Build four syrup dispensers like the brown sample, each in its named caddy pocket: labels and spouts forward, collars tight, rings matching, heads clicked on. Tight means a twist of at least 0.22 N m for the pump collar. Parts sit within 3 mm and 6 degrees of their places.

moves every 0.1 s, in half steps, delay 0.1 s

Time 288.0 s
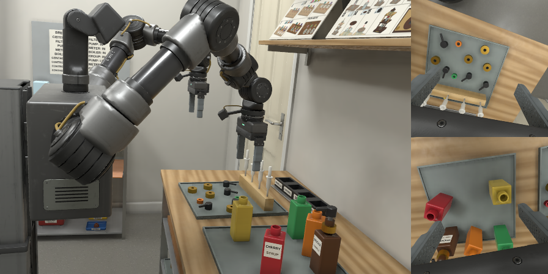C513 R537582521500600500471500596110e502488467 L495566624500600500471500596110e432492624

hold
R500496500 L500496500
R500488500e500488500 L500488500e500488500
R500474500e500474500 L499476498e500474500
R499462498e502462499 L499462498e501462502
R499454498e499456498 L497452499e500456500
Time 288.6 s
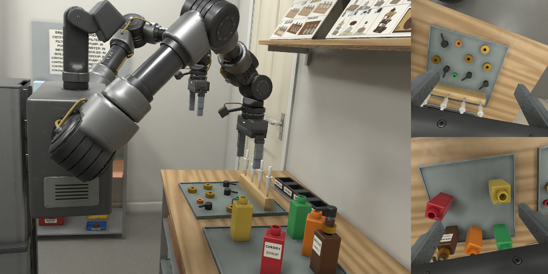C513 R537579521500600500471500596110e502485467 L495563624500600500471500596110e432489624

R499444498e496452499 L500444500e498450494
R500448500e496454499 L500448500e501452496
R500456500e498456501 L500454500e499456498
R500460500e501458502 L500458500e500458500
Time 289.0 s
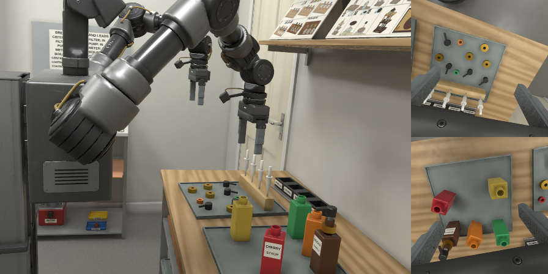C513 R537568521500600500471500596110e501475467 L495552624500600500471500596110e432480623

R500456500e500456500 L500458500e500456500
R500456500e500456500 L500456500e500456500
R499456498e500456500 L500454500e500456500
R499456498e500456500 L499454498e500456500
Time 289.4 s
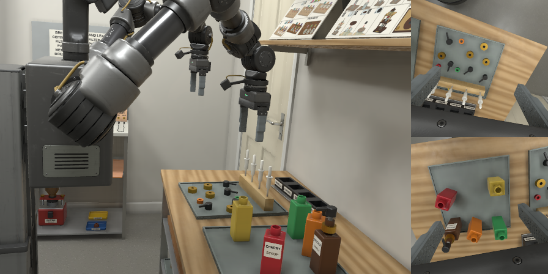C513 R537560521500600500471500596110e501467467 L495544624500600500471500596110e432471624

R500456500e502456499 L499456498e500456500
R500458500e502458499 L500460500e501458502
R500458500e500458500 L500458500e500458500
R500458500e500458500 L500458500e500460500
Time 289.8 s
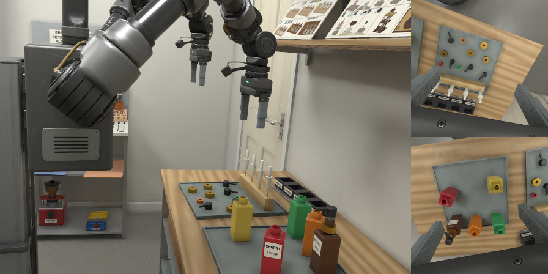C513 R537551521500600500471500596110e501457467 L495534624500600500471500596110e432462624

R500458500e500458500 L500456500e500458500
R499458498e500458500 L500458500e500458500
R499462498e503460501 L500462500e501460502
R500472500e505464502 L499472498e500466506
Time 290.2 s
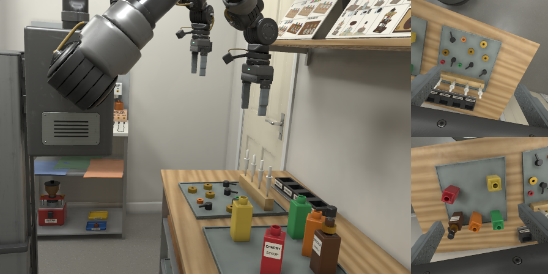C513 R537542521500600500471500596110e501449467 L495526624500600500471500596110e432453624

R500486500e505480502 L499486498e500480506
hold
hold
R500498500
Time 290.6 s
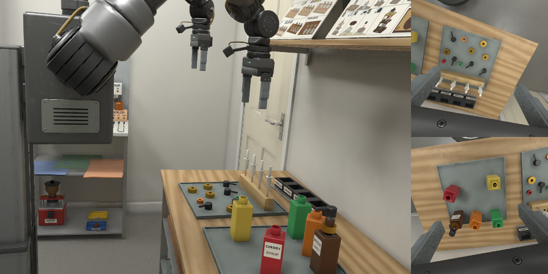C513 R537538521500600500471500596110e502444467 L495522624500600500471500596110e432448625

L500498500
hold
B500500498
B500500494
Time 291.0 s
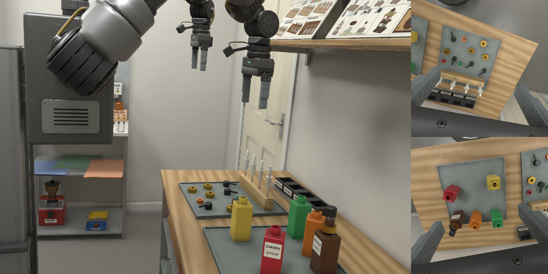C513 R537538521500600500471500596110e502444467 L495522624500600500471500596110e432448624

B500500488
B500500481
B500500474
L502498495 B500500468
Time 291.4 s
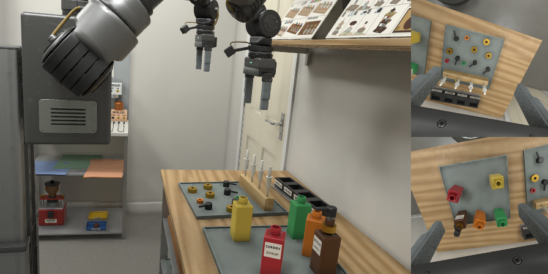C513 R538538517500600500474500597110e501444464 L499522622500600500474500597110e436448624

B500500463
R501500497 B500500458
B500500452
B500500447
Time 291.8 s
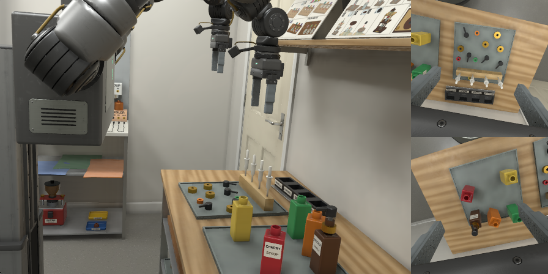C513 R540538501500600500486500599110e497444454 L515522609500600500486500599110e451448620

R499498496 B500500442
L501498496 B500500438
B500500432
B500500429
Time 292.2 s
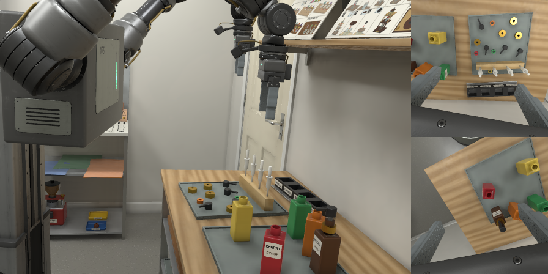C513 R540538477500600500504500600110e490444440 L534522588500600500504500600110e471448611

R499500498 L499500498 B500500426
B500500423
B500500419
L499498498 B500500417
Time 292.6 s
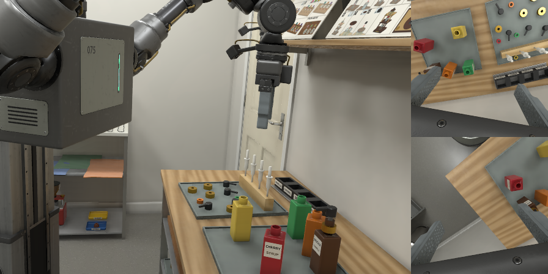C513 R533538449500600500526500597110e477444423 L552522558500600500526500597110e496448594

B500500416
B500500413
B500500413
B500500412
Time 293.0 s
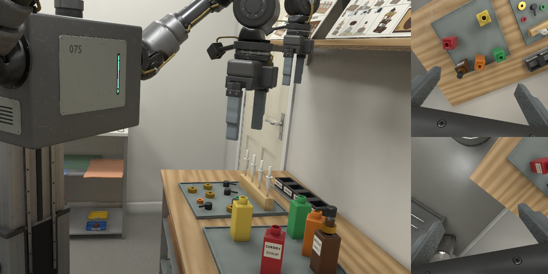C513 R519538419500600500549500587110e458444409 L564522520500600500549500587110e519448570

B500500413
B500500411
B500500413
R497500499 B500500414
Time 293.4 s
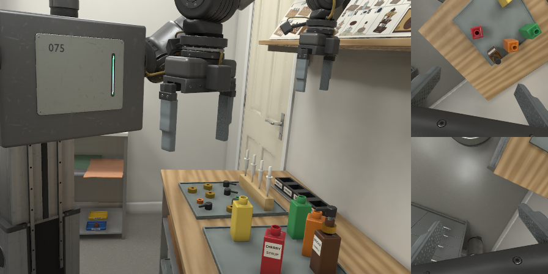C513 R496538393500600500570500572110e435444399 L567522479500600500570500572110e535448538

B500500416
B500500417
B500500420
B500500422
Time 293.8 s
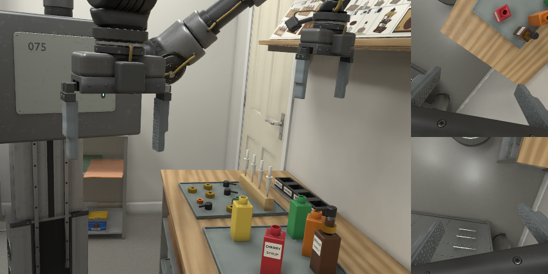C513 R470538374500600500585500553110e411444395 L559522441500600500585500553110e543448506

B500500426
B500500430
R501498502 B500500435
L501500504 B500500438
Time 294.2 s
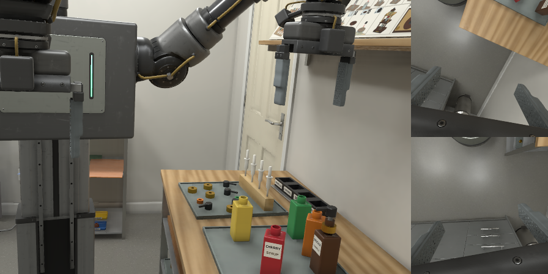C513 R443538364500600500594500533110e390444396 L545522410500600500594500533110e543448476

B500500445
B500500448
B500500453
B500500460
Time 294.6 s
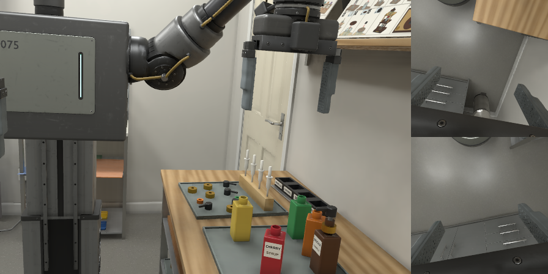C513 R422538360500600500598500517110e375444401 L530522390500600500598500517110e538448454

B500500466
R503500501 B500500471
L503500503 B500500477
B500500483
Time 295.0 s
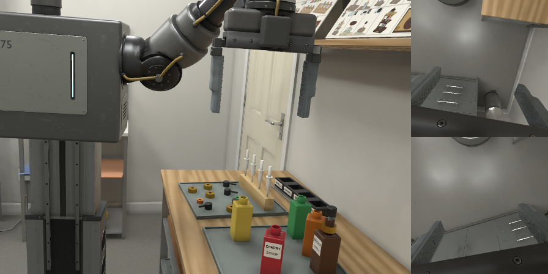C513 R410538359500600500600500508110e365444405 L519522378500600500600500508110e534448440

R503500501 L503500503 B500500490
B499500496
B493500499
R501498502 B482500500
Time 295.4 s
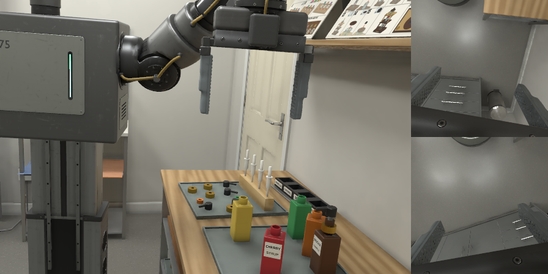C513 R407538360500600500600500505110e363444407 L517522376500600500600500505110e532448437

B469500501
B457500501
B447500500
B440500500
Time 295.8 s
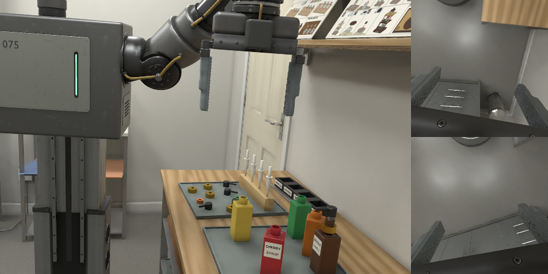C513 R406539373500600501600500505110e362444418 L516523389500600501600500505110e532448448

B436500500
B435500500
B437500500
B442500500
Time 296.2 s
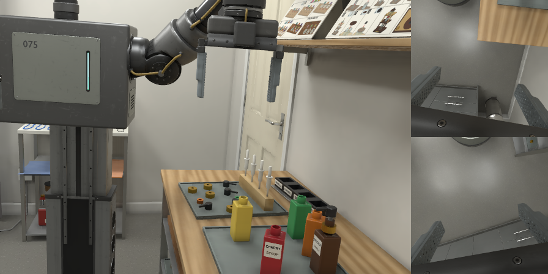C513 R405538401500600500600500505110e361444445 L515522417500600500600500505110e530448475

B449500500
B460500500
B472500501
B486500501
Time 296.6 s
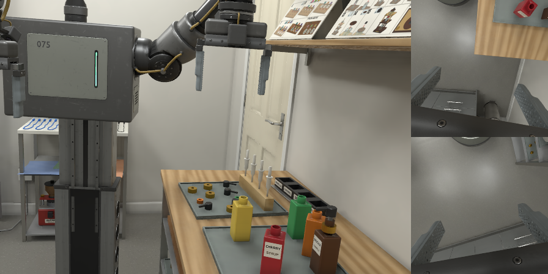C513 R403537422500600499600500505110e360444466 L514521439500600500600500505110e529448496

B495500503
B500500511
B501500523
R503498503 L502498506 B501500536
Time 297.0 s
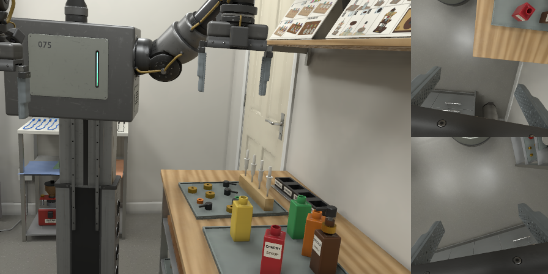C513 R406539422500600500600500507110e360444470 L516522441500600500600500507110e530448502

B500500547
L505498509 B500500557
B500500564
R502500499 L502500499 B500500570
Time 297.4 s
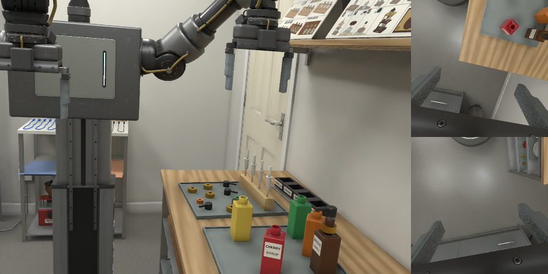C513 R426538425500600500598500522110e372444464 L531522459500600500598500522110e536448518

R501502497 B500500575
B500500580
B500500580
L502500506 B500500580
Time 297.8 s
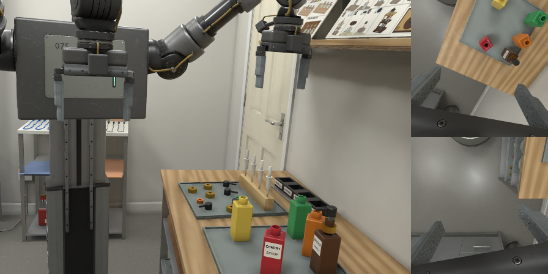C513 R450538430500600500592500540110e393444459 L547522485500600500592500540110e540448547

B500500578
B500500573
B500500567
L494498496 B500500559
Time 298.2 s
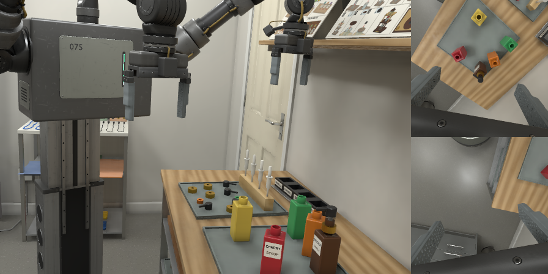C513 R481538446500600500579500562110e415444459 L561522524500600500579500562110e539448579

B500500550
R497498499 B500500540
B500500530
R497500497 L499500496 B500500518
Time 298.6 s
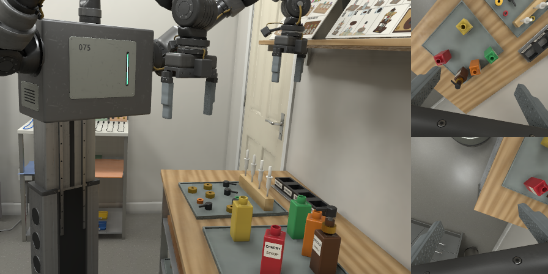C513 R495538458500600500569500572110e429444462 L563522545500600500569500572110e533448599

hold
R496500495 L498498494
hold
hold
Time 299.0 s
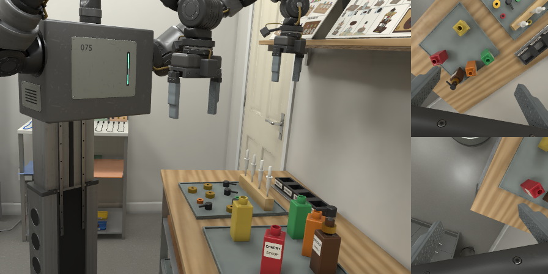C513 R496538459500600500568500574110e432444462 L563522548500600500568500574110e532448602

hold
hold
L475516496500520500500e496496508
L445534487500542500500
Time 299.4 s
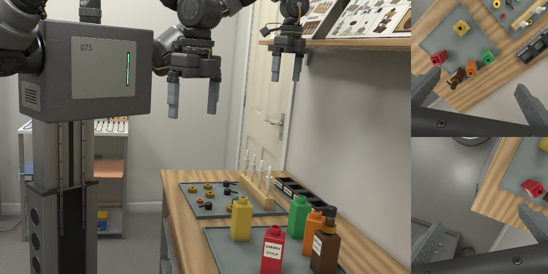C513 R496538459500600500568500574110e432444462 L563522548500600500568500573110e532448602

L417550480500560500500
L406556478500568500500
L399560478498574501500
L402560479498574501500
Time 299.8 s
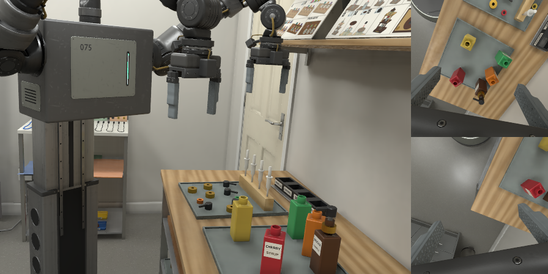C513 R496538459500600500568500574110e432444462 L546533544501600501593499537110e532449604

L419552481499562503500e514514478
L442538484501546502500e516516478
L467520490500524500500e513512487
L489506498498508501500e504504499
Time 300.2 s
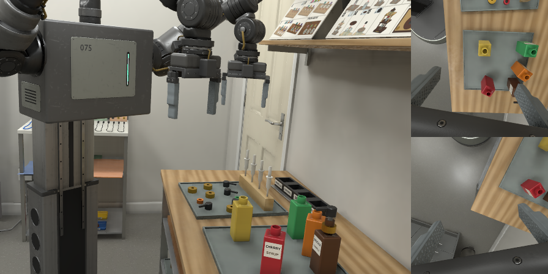C513 R496538459500600500568500574110e432444462 L531543541500600501600500497110e535451600

L498500501e501502504
hold
hold
L503500501
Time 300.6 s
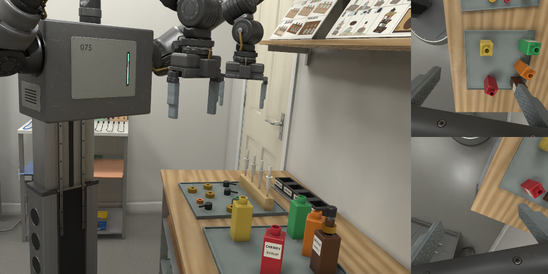C513 R496538459500600500568500574110e432444462 L530543541500600500600500496110e535452600

L506498504500498500500
L511496509499496498500
L517494518499496496500
L523492524497494497500e490496531
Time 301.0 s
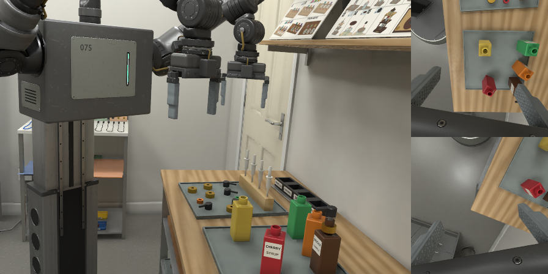C513 R496538459500600500568500574110e432444462 L532542542501600499600499498110e535452601

L528492531495494498500e487494541
L531490536495492498500e487498549
L533490541494490496500e487502555
L538492548494488496500e484506563
